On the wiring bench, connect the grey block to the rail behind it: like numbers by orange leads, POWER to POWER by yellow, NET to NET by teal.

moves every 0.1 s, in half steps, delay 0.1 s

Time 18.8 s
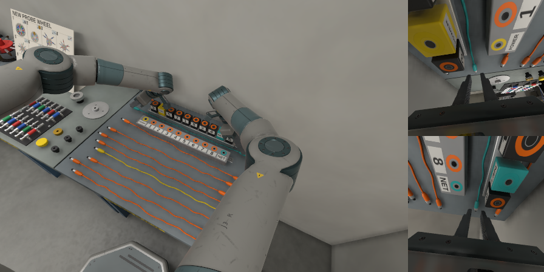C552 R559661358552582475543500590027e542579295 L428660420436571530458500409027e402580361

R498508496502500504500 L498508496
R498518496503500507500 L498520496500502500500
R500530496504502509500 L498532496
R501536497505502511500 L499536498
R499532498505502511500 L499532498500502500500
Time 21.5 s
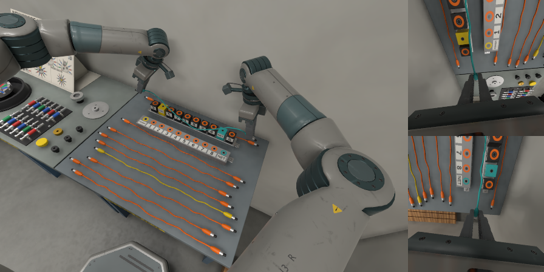C552 R556634357518598494548496588013e562565277 L444633413462590520462504408013e392561365

R466484494526506541500 L630480447484494452500
R466488494526506541500 L634484446484494452500
R466488494527506543500 L634484446484494452500
R466488494527506543500 L634482446486494451500
R467488496529506542500 L634480448486492451500
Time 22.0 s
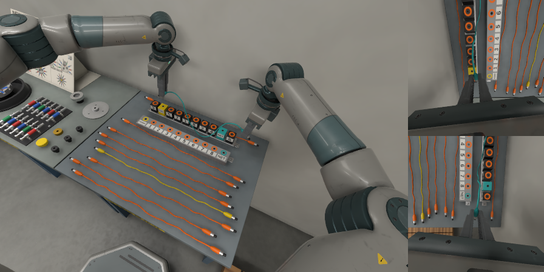C552 R550631356488598513553495585013e571569263 L472628403493599508467505406013e397562363

R467488496529506542500 L634480448486494451500
R464486495527506543500 L634478448484494452500
R466484494527506543500 L633480448484494452500
R467482496527506543500 L634478448484494452500
R469484495529506542500 L633478448486492451500
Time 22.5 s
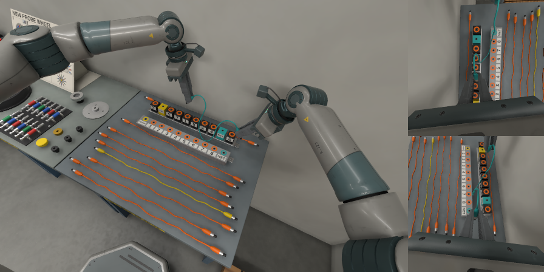C552 R543628355461586533558496581013e578579248 L500624392526596497474504404013e403567362

R469490495528506540500 L627484451486492451500
R471504494526506541500 L617494453486492451500
R474534497524506537500 L597520461488494455500
R480568500522504534500 L575548467487494459500
R486594502520504528500 L551572476491496467500
